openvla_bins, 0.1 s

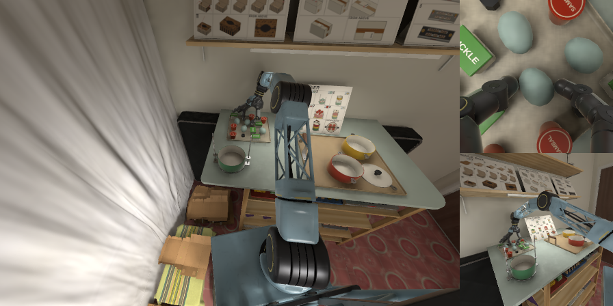R 129 -232 1088, -32 80 51, -68 -57 47, 45, tips 0 -35 176, 30 125 157, 0 33 178, -30 124 157. Base. Camera 696, 0 -67 -74

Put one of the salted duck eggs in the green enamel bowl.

128 128 128 128 128 128 38 128 131 128 128 128 128 128 126 128 128 128 128 128 128 128
